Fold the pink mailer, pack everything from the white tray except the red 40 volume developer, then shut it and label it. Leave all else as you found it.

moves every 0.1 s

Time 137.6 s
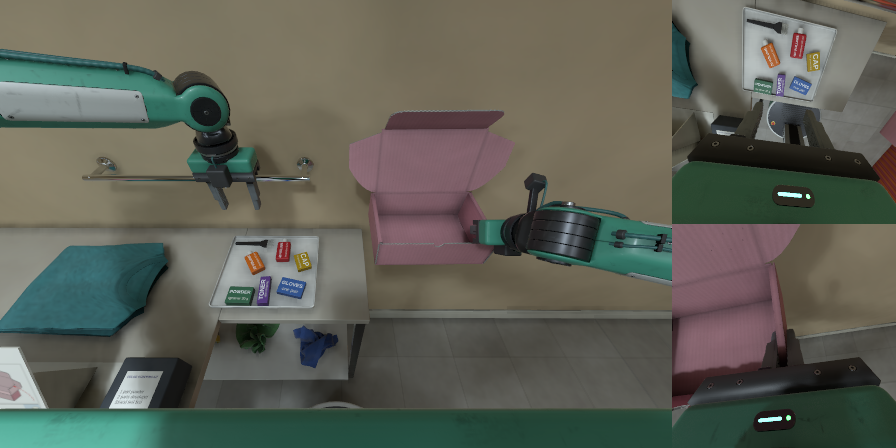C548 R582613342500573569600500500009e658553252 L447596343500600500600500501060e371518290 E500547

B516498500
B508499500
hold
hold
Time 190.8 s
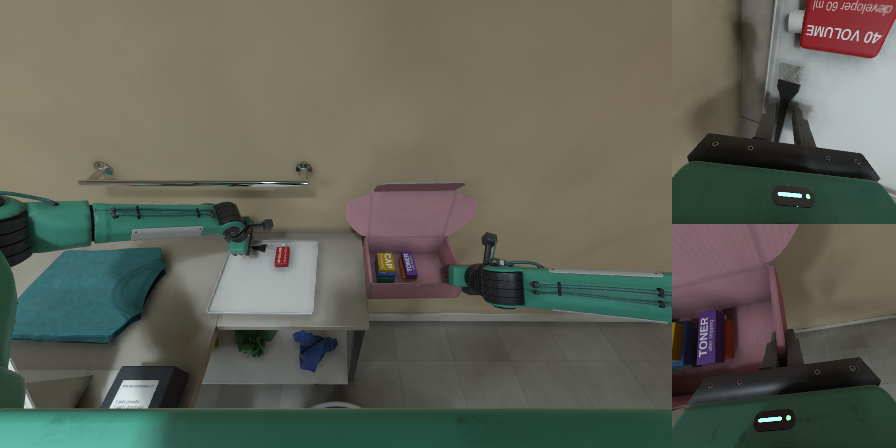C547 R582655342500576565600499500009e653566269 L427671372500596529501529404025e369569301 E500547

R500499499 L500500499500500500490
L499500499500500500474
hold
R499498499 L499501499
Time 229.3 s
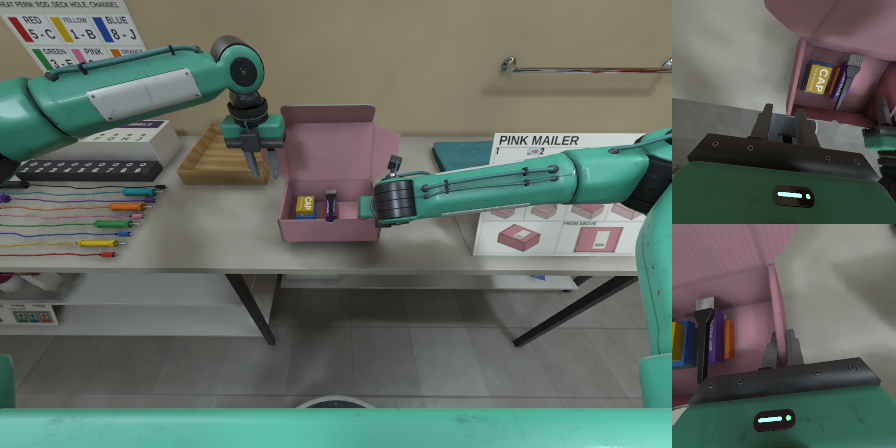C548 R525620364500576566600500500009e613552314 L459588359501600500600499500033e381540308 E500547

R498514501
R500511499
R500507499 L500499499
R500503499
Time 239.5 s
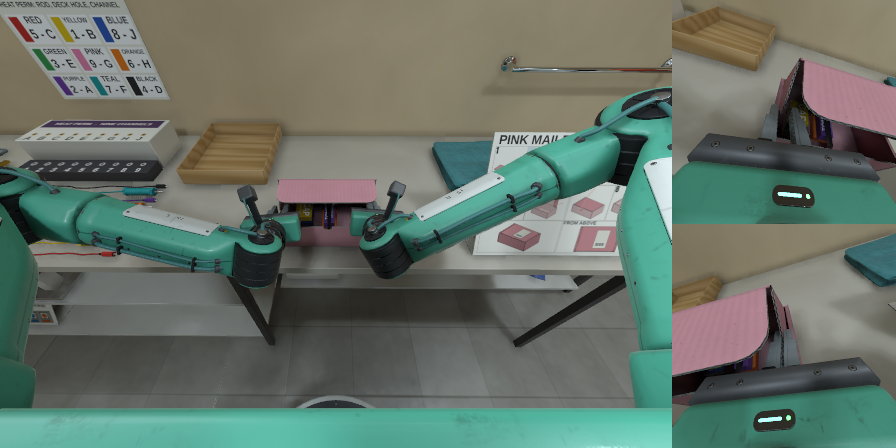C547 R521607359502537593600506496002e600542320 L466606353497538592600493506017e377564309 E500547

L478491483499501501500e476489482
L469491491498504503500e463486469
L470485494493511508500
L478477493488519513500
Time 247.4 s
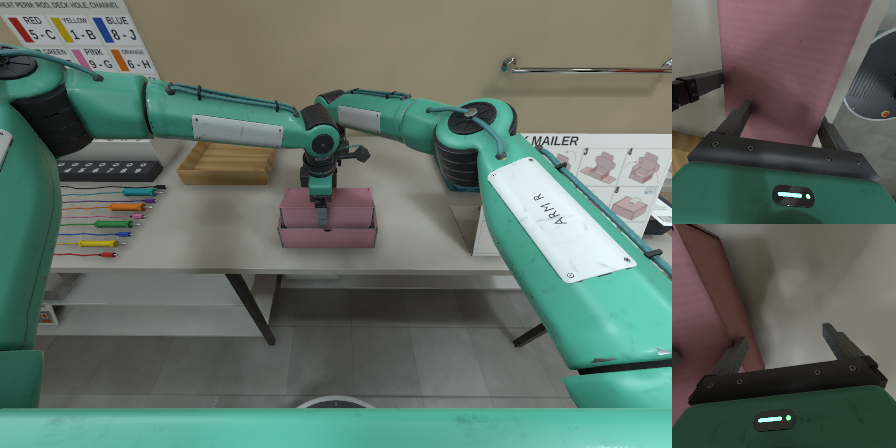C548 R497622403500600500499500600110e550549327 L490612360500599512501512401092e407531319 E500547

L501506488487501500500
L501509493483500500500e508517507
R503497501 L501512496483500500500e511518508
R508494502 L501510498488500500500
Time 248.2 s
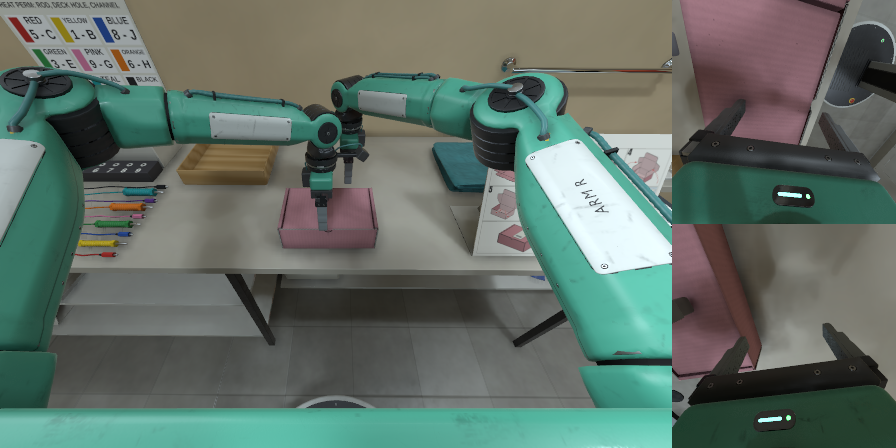C548 R510612402501600502499498600110e560541327 L491615357500599487501487401110e410537322 E500547

R548467478509500500500e567458484 L497484498499499499500
R545470471513500500483e567457477 L492475497499497498500
R542474464518500500500e566456468 L482471496499493496500
R541480460521500500482e568467463 L472472497499489494489
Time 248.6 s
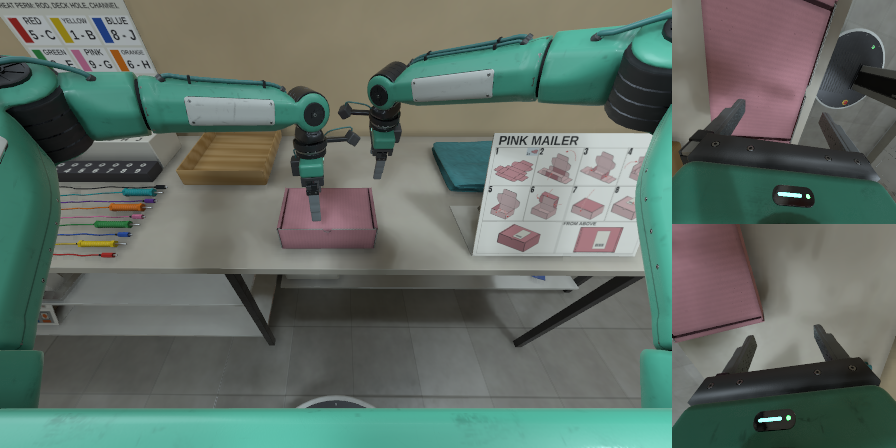C548 R528600390500597524499476597076e589521317 L485605356505599486507486401110e404534319 E500547

R540484456524500500500e567480461 L461475496498484491500
R539488453525500500484e568496460 L453478497498481489471
R538491451525500500500e567511460 L447482497498479488500
R540493452525500500491e566525459 L444486497498478488476
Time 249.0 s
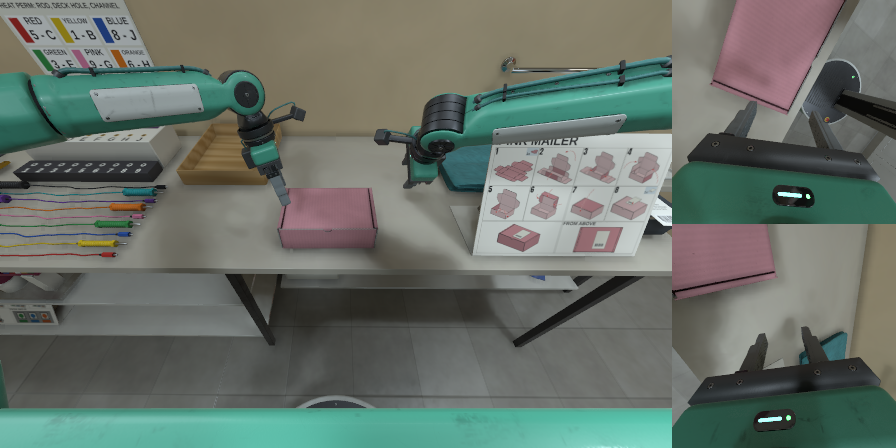C548 R543596374500584554499446584051e619517299 L468597355522597487529481406078e381534307 E500547

R545496457526500500500e563534456 L443488498497478488500
R549499463526500500500e563549451 L444490499497478488480
R549502469524500500500e558558447 L448491499498480488500
R548504475522500500500e549560443 L453493499499482490493
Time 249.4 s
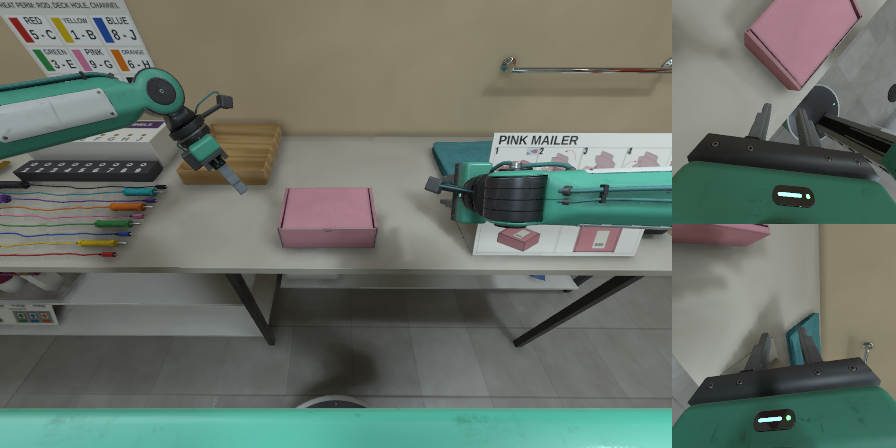C547 R565595357499556583500417556042e645536278 L442592355544590496554470422030e359540288 E500547

R539503481518501500500 L463494499499486493500
R528503487512501500500 L475496500499490495500
R515502493507500499500 L487498500499495497500
R506501498 L495499500
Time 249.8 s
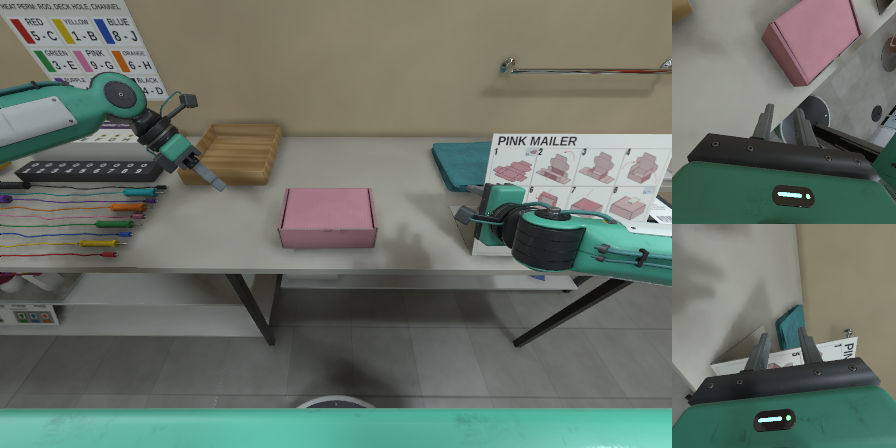C547 R575596352499543590500410543042e656550262 L433592355550587501562465429030e351544279 E500547

hold
L500500499500500500500
hold
hold
hold
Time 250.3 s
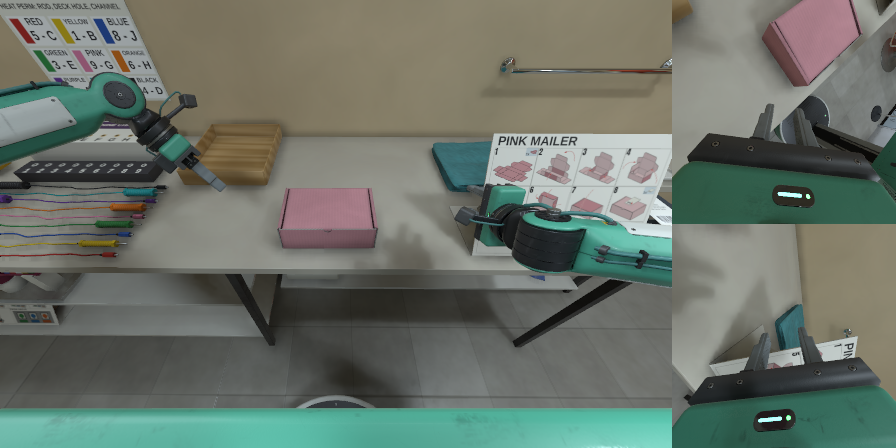C547 R575596352499542591499409542042e656550261 L433592355550587501562465429030e351544278 E500547

R500499500
hold
hold
hold
B499498500
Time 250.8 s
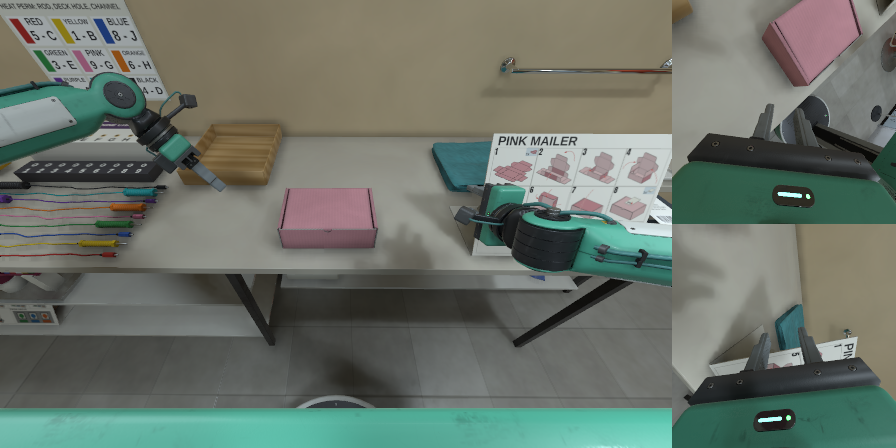C547 R575596352499542591499409542042e656550262 L433592355550587500562465429030e351544278 E500547

B493491500
B485478500
R503499497 B476466501
B471458501
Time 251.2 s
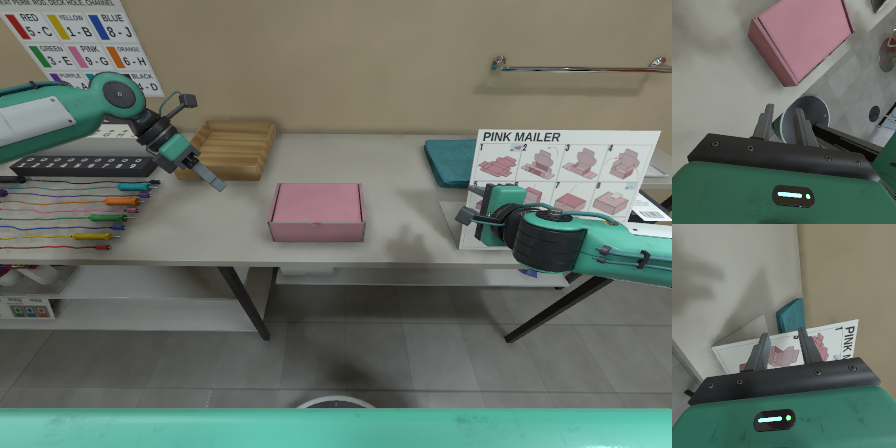C548 R576596352500542591499409542042e655550262 L433592354550587500561465429030e350544279 E500547

B468456501
B471459501
B476467501
B485478500
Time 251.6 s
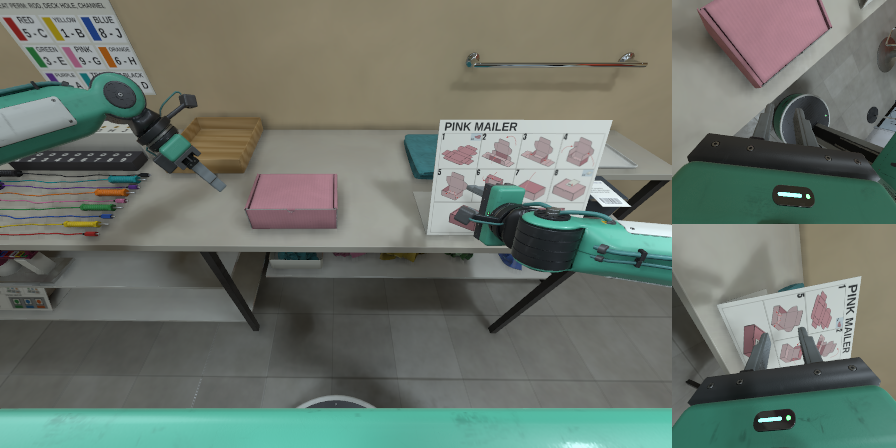C547 R575597353499542591500409542042e655551262 L433591355550587501562465429030e350544279 E500547

L497501501 B494490500
B499492500
B500485500
B499473500
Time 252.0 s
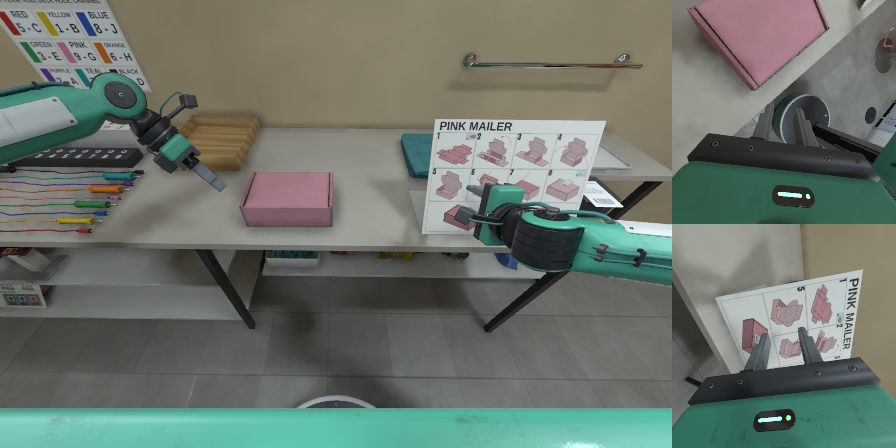C548 R576596352500543591499410543042e656550261 L433592355550586500561464429030e352544278 E500547

B498463500
B497453499
B497446499
B497440500
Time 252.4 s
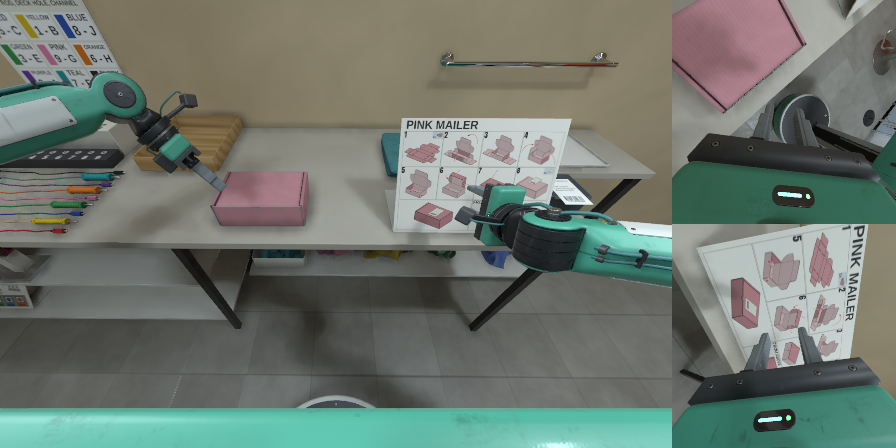C547 R575596352499542591499409542042e653551262 L433592355550587501562465429030e348544279 E500547

B497435500
B496432500
B496430500
B496430500
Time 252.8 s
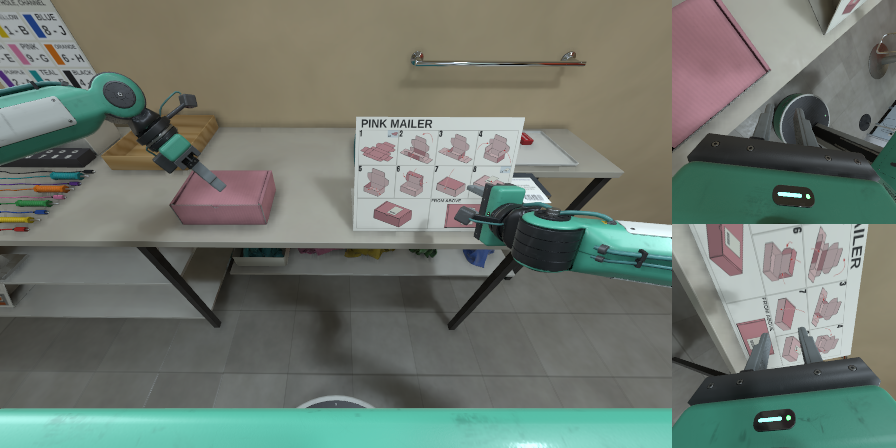C547 R575596352499542591499409542042e652550262 L433592355550587501562465429030e347544279 E500547

B496432500
B497436499
B497440499
B497447500
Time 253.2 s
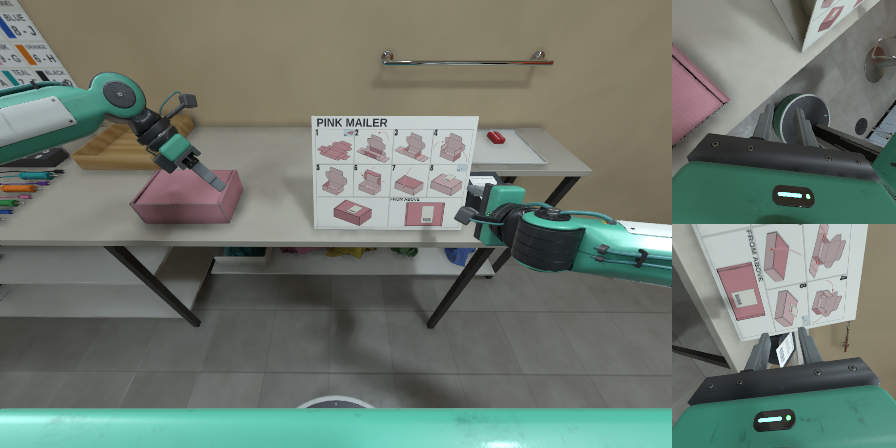C547 R575597352499542591500409542042e652550262 L433592355550587500562465429030e348544278 E500547

B497455500
B498464500
B499473500
B500484500
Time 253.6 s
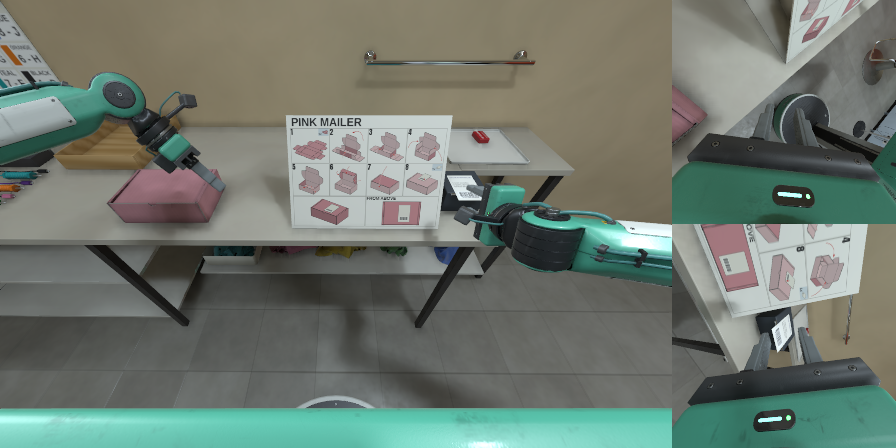C547 R575597352499542591500409542042e654550262 L433592355550587501562465429030e349544278 E500547

hold
hold
hold
hold
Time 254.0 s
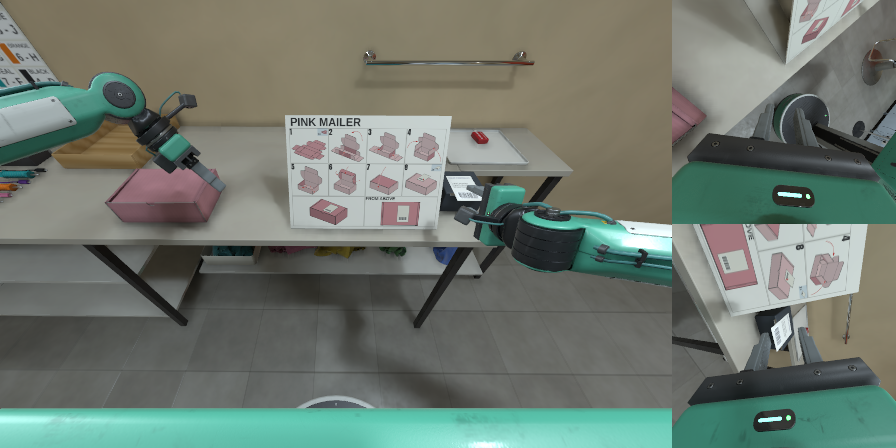C547 R575596352499542591499409542042e656550262 L433592355550587500562465429030e352544278 E500547

hold
hold
hold
hold
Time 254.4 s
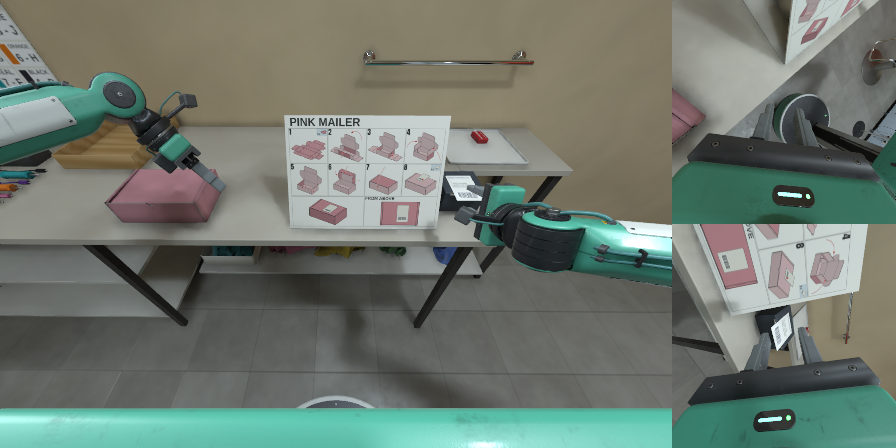C547 R575597352499542591499409542042e656550262 L433592355550587500562465429030e351544278 E500547

R509500501
R520503503
R531509508
R537515512
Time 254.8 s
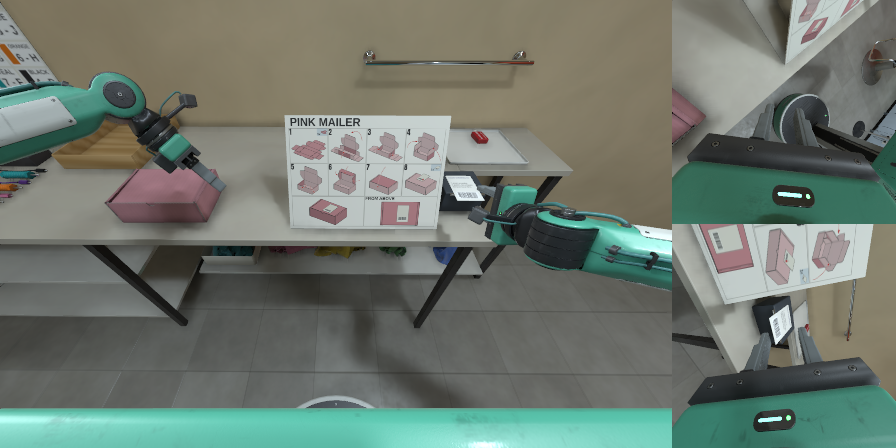C547 R582598354499542591499409542042e658553255 L433592355550587500562465429030e351544278 E500547

R534524515
R526529516
R514528515
R505521510
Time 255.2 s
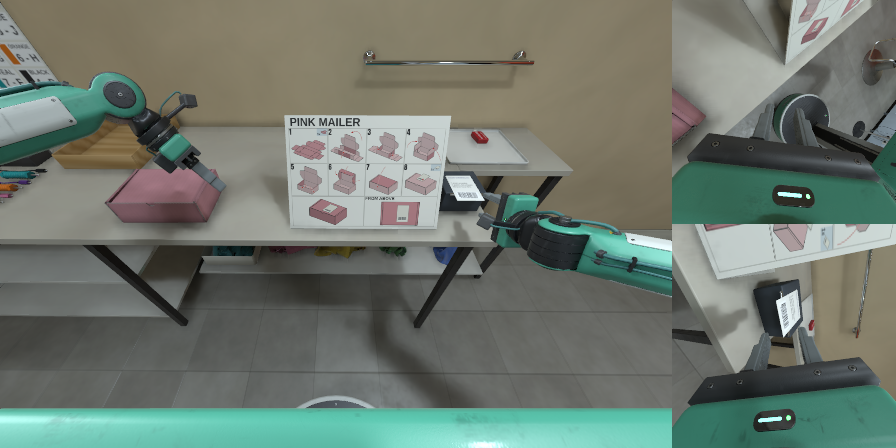C547 R594611362499542591499409542042e659557252 L433592355550587500562465429030e351544278 E500547

R500511504
hold
hold
R500499499
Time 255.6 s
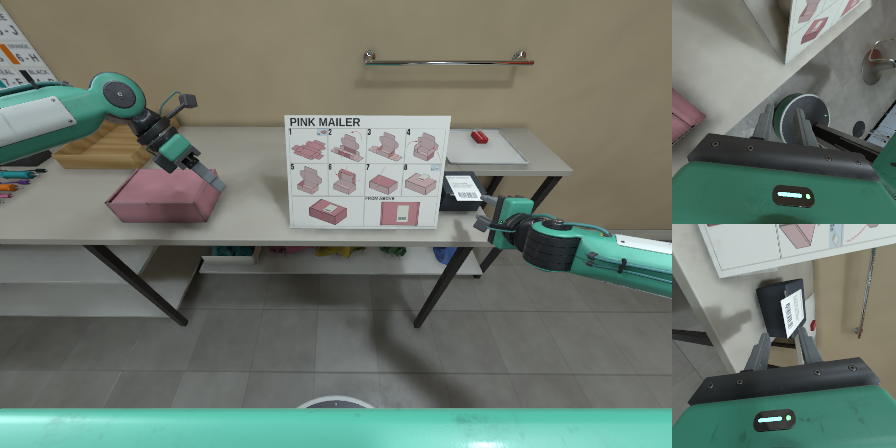C547 R594613362499542591499409542042e658557254 L433592355550587501562465429030e351544278 E500547

R500500501
R499502507500501501500
R498505514
R497508521501501500500
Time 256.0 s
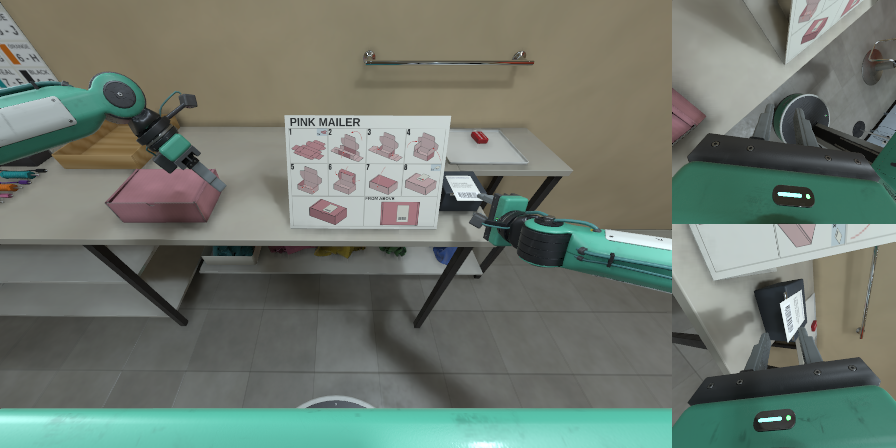C547 R593614366500542591500409542042e657557257 L433592355550587501562465429030e351544278 E500547

R497508524501501500500
R498505523500501500500
R500501520
R500500516
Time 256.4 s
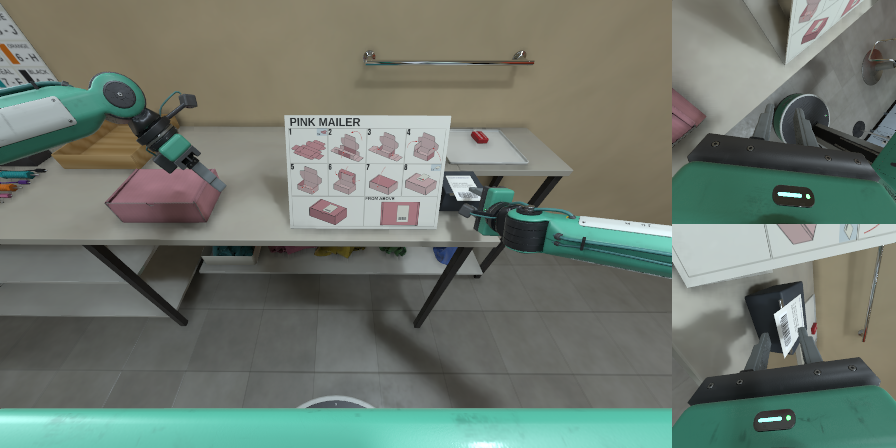C547 R593617376501542591501409542042e654556267 L433592355550587500562465429030e351544278 E500547

R501499512500500500493
R500496507
R500494502500500500460
hold
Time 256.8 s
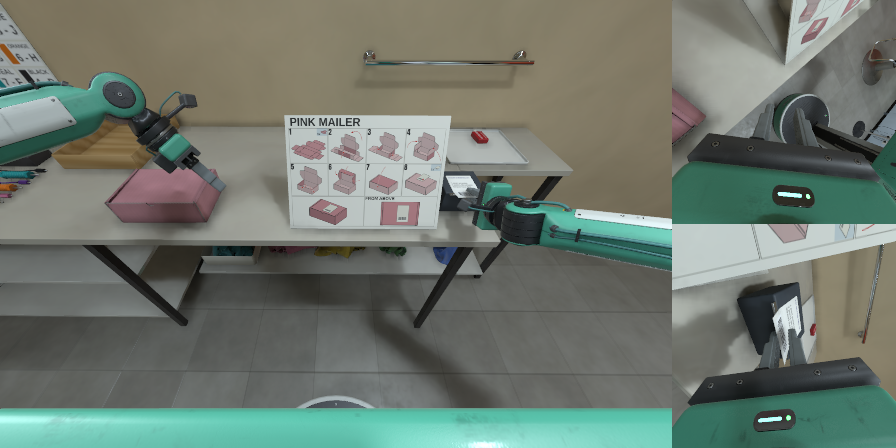C547 R593616379501542591501409542003e653556269 L433592355550587500562465429030e351544278 E500547

R500498499
hold
R500498499
R500496499
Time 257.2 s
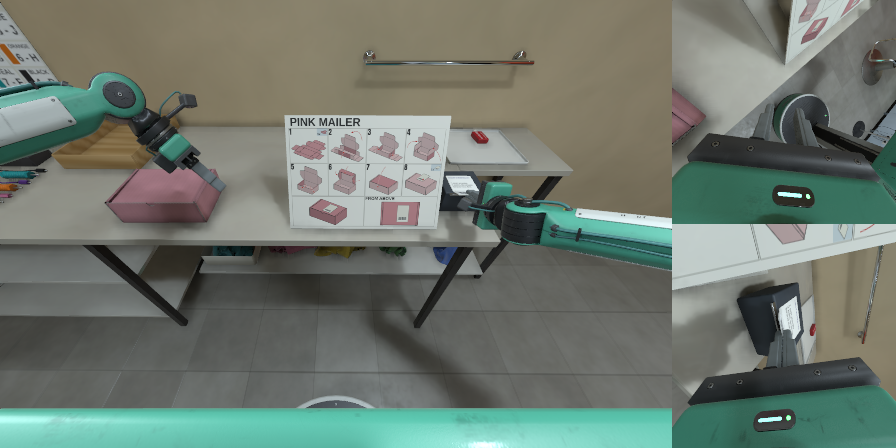C547 R593616379501542591500409542000e653556269 L433592355550587500562465429030e351544278 E500547

R500493498
R500487496
R500481494
R500473493
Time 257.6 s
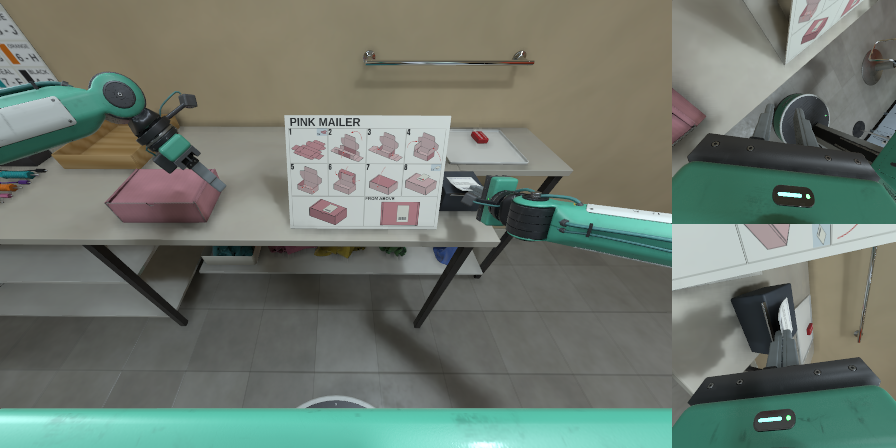C547 R593610378501542591501409542000e654555267 L433592355550587500562465429030e351544278 E500547

R500468492
R500463490e503489488
R500460487e504489485
R500462479
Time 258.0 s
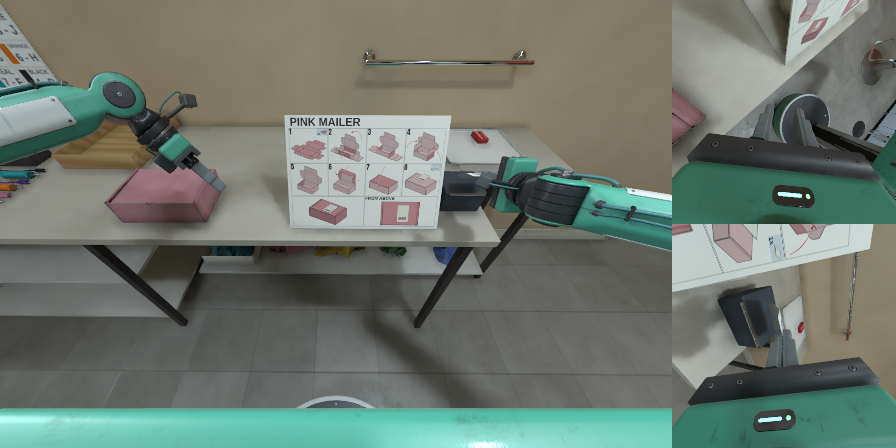C547 R593596374501542591501409542000e656551260 L433592355550587500562465429030e351544278 E500547

R499467471
R493474466
R485481465499500500500
R471488471498500500500
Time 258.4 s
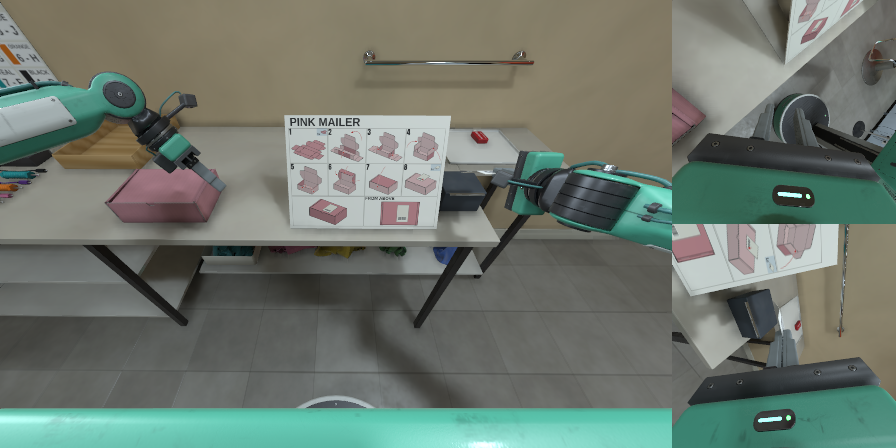C547 R588584360501543590501410543000e659552251 L433592355550587501562465429030e351544279 E500547

R458492479497500500500e492481528
R444496488495499500500e480470552
R436498494495499499500e470465567
R433499496495500499500e460465573
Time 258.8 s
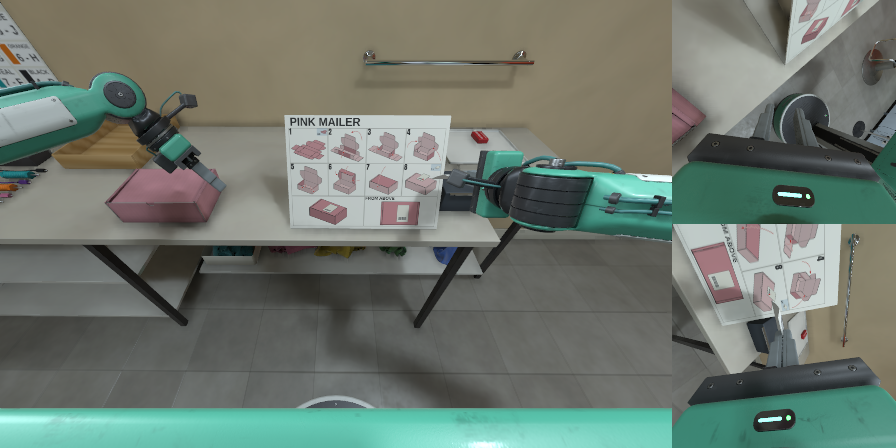C547 R568583356500548588500412548000e651541269 L433592355550587500562465429030e351544279 E500547

R433499496495500500500e452467570
R434500495495499500500e446471564
R434500495496499500500e440478560
R434499496497500500500e436482555
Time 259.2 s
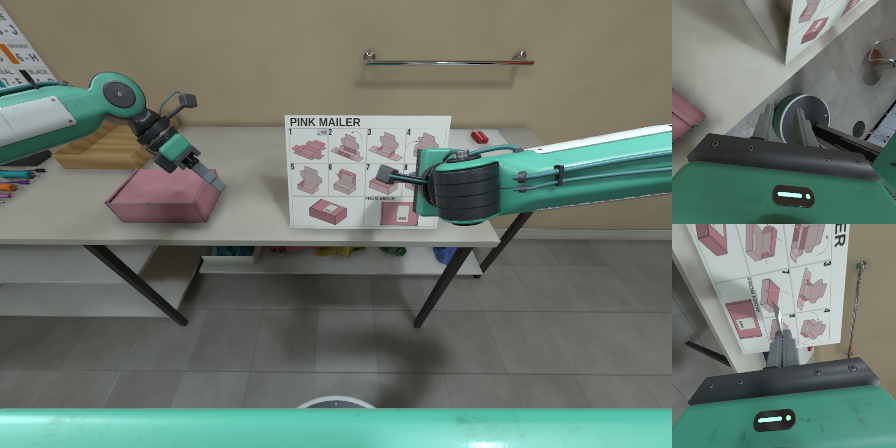C547 R537583354500554584500416554000e629529296 L433592355550587501562465429030e351544278 E500547

R433500496498500500500e432485549
R433500496498499500500e431490542
R435500496498499501500e433494534
R441500496498500501500e438496526
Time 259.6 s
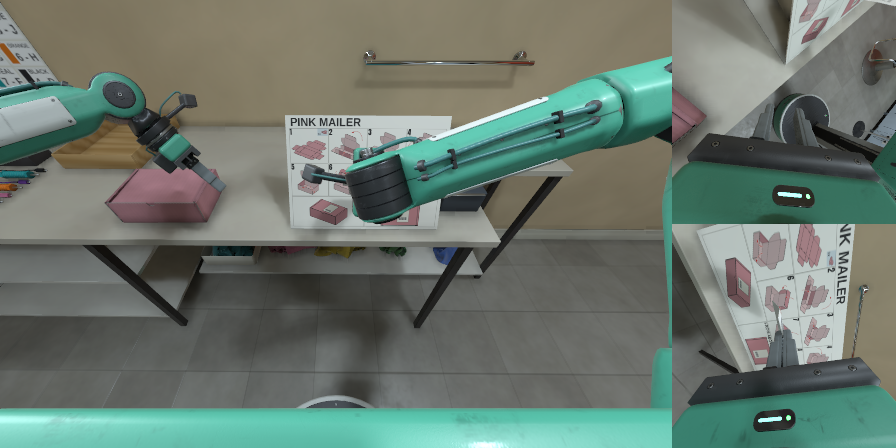C548 R512583353500557582500418557000e600524314 L433592355550587500562465429030e352544278 E500547

R449501496498500500500
R463500497
R476499498499499501500
R490499498
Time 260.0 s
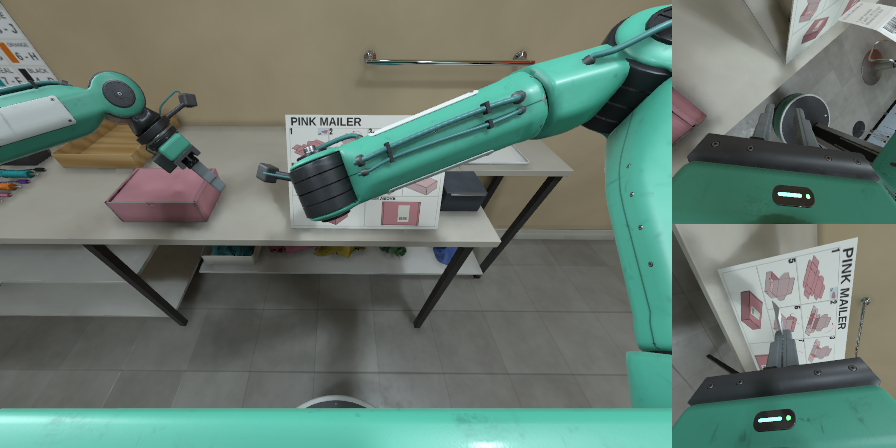C548 R495583352500559581500419559000e583523320 L433592355550587500562465429030e352543278 E500547

R498499498
hold
hold
hold
B500506500
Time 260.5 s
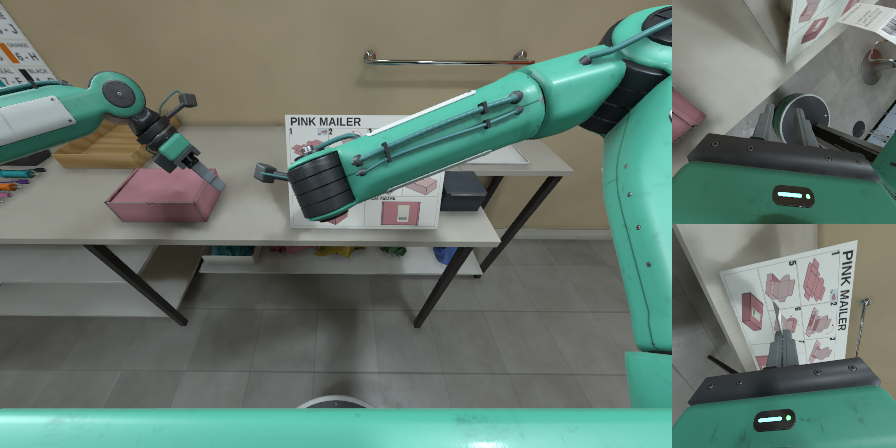C548 R494583351499559581500419559000e582524320 L433592355550587500562465429030e352544278 E500547

B501518500
B502531499
B502543499
R496500500500501499500 B502552500
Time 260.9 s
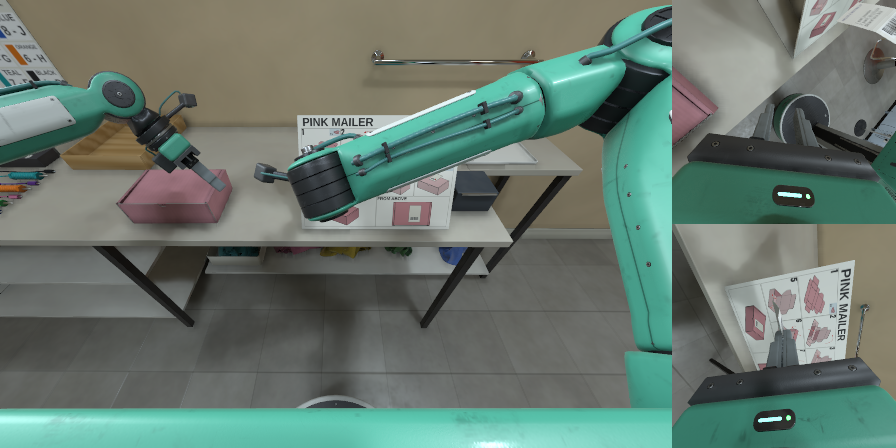C548 R493583351499559581500419559000e581524320 L433591355550587500562465429030e351543278 E500547

R498499499 B503559500
B504563499
B504566499
B503565500
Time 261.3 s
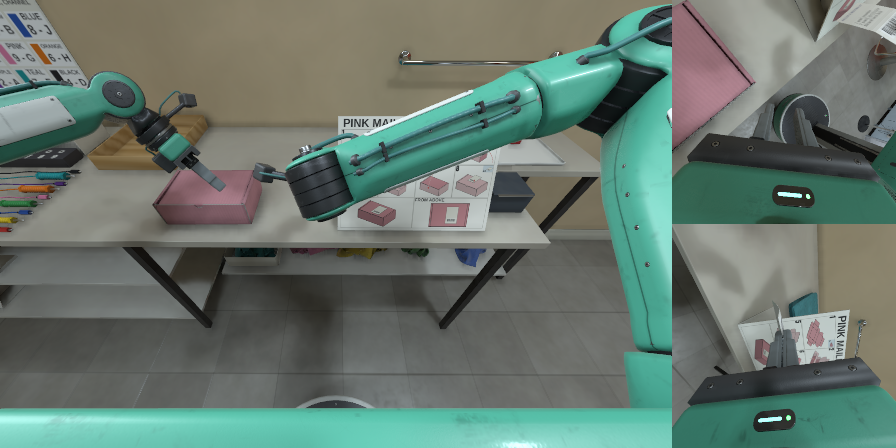C547 R494583352500559581500419559000e578524320 L433591355550587501562465429030e348544278 E500547

B503560500
B503553500
B502545500
B501534499
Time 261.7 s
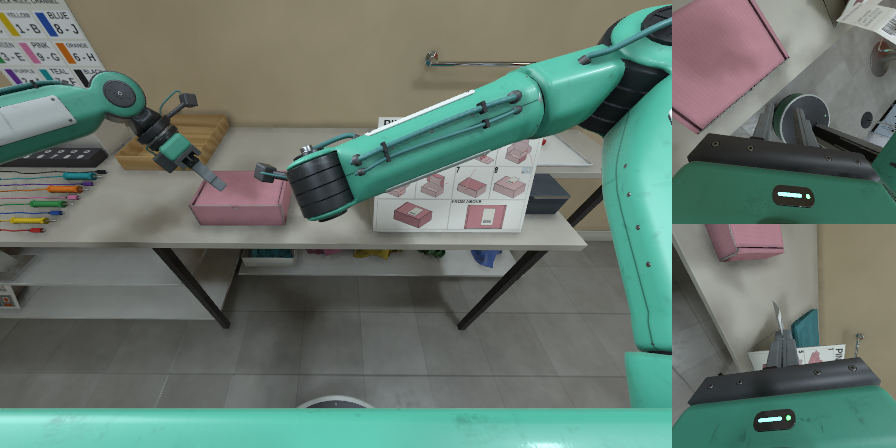C547 R494583352500559581500419559000e581524320 L434592355550587500561465429030e351543278 E500547

B501521499
B501510500
B504509501
B510517500
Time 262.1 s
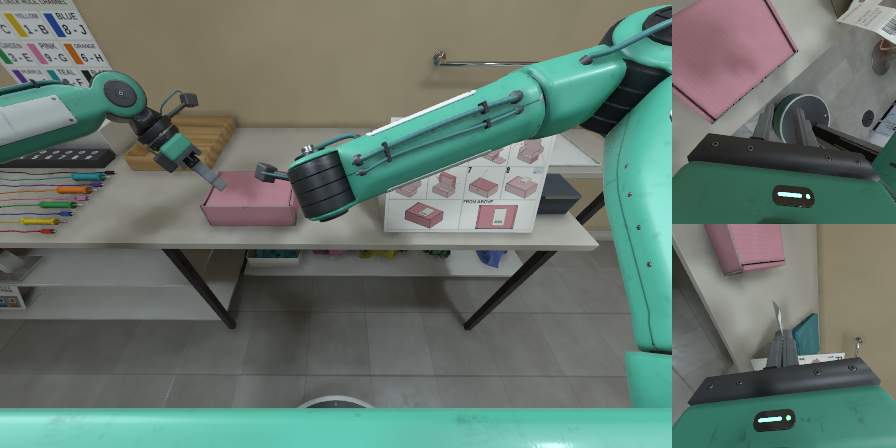C547 R494583352500559581501419559000e582524320 L434591355550587501562465429030e351543279 E500547

B517530500
B523541500
B527549500
B530553500
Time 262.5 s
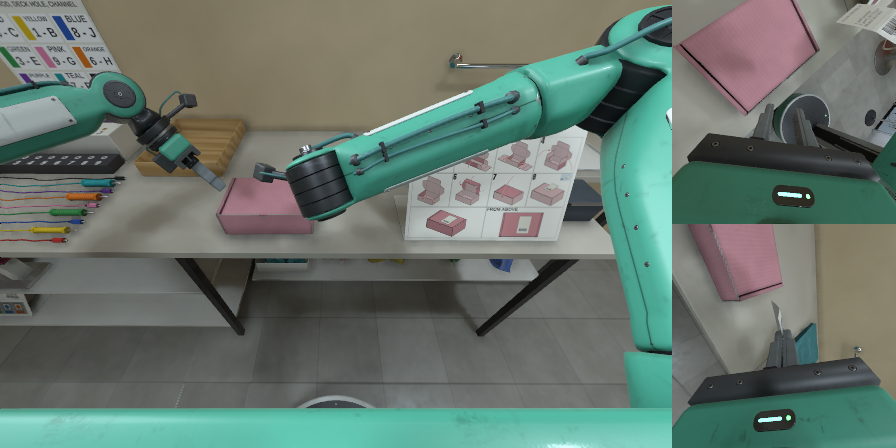C547 R493584352500559581500419559000e578524322 L433592355550587501562465429030e349544280 E500547

B531555501
B530554501
B528550500
B524543500
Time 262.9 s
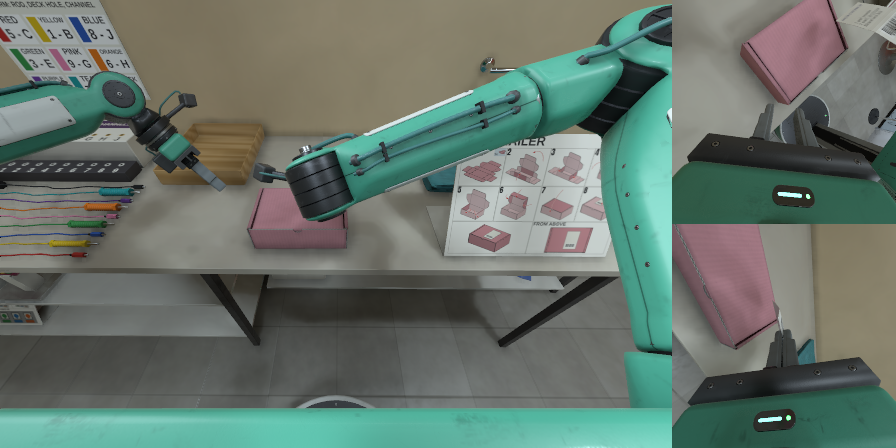C548 R494584351500559581500419559000e582524320 L433592355550587500561465429030e352543278 E500547

B518534500
B512522500
hold
hold
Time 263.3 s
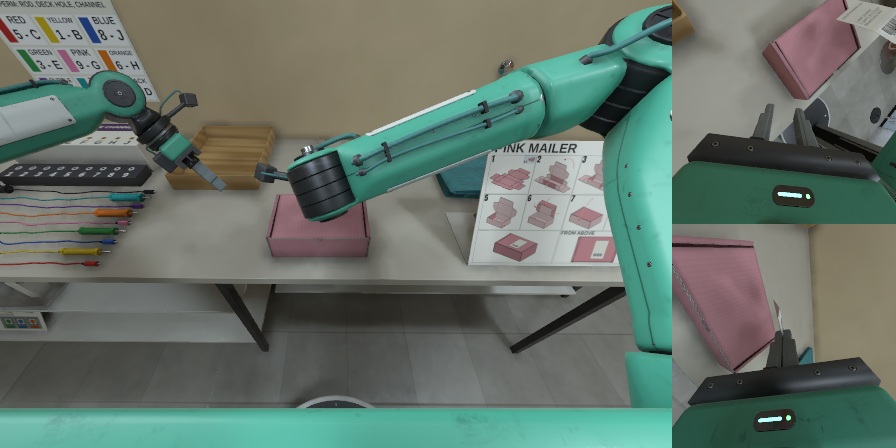C548 R495583351500559581500419559000e583523319 L434592354550587500561465429030e353543278 E500547

hold
hold
hold
hold
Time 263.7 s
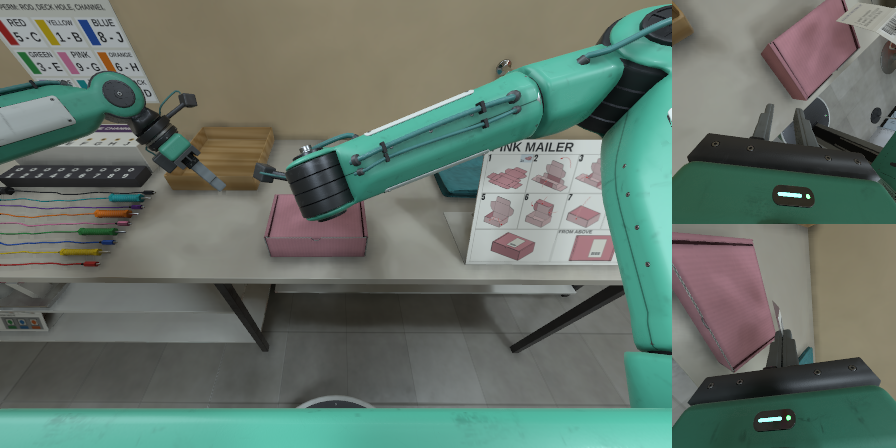C547 R494583352500559581500419559000e581524320 L433592355550587500562465429030e352544278 E500547

hold
hold
hold
hold
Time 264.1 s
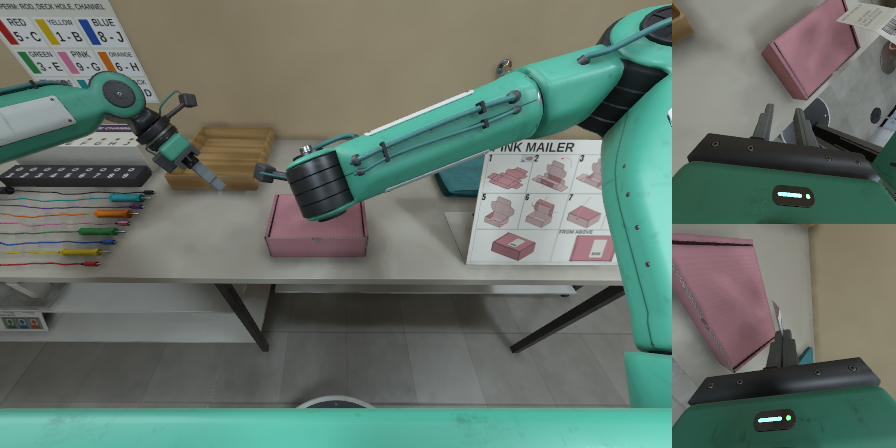C547 R494583352500559581500419559000e581524320 L433591355550587501562465429030e352543278 E500547

hold
R500505503499500500500
R498512507497500500500
R497519512496500500500
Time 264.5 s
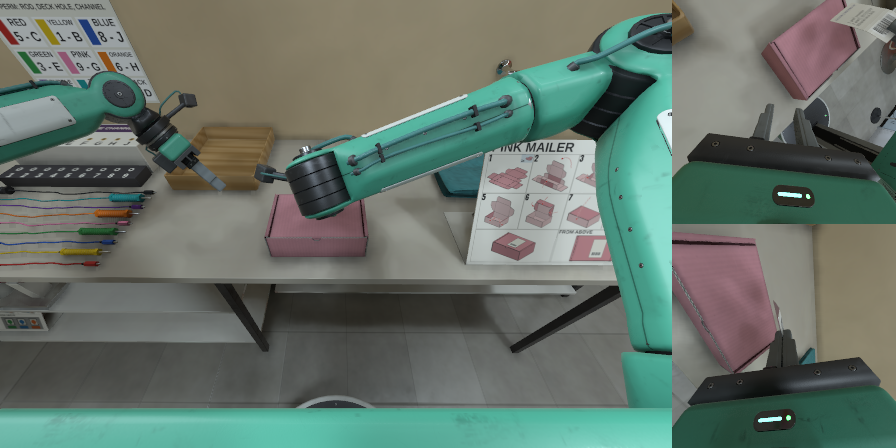C547 R493586353500560580500420560000e581525321 L433591355550587501562465429030e352544278 E500547

R496523513495499500500
R497524510
R499522504
R500518496499500500500
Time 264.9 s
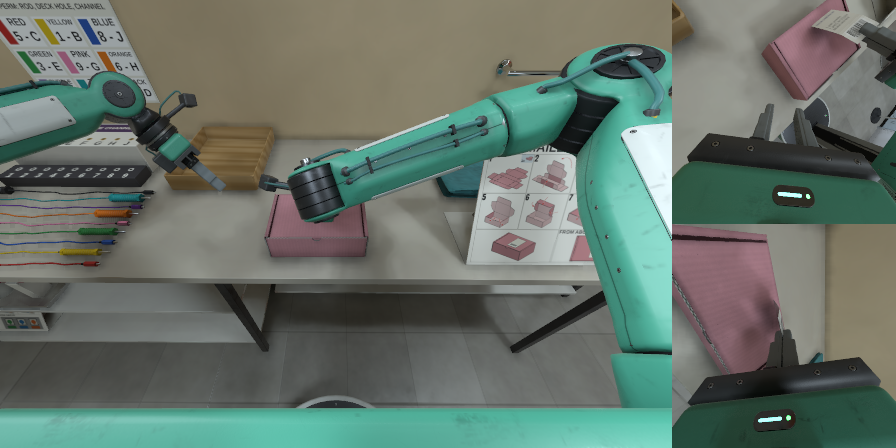C548 R492596357500564577499423564000e580532323 L433592355550587500562465429030e352543278 E500547

R501515491e496507503
R501514488e496507503
R501514488e495508503
R501515489e495509503
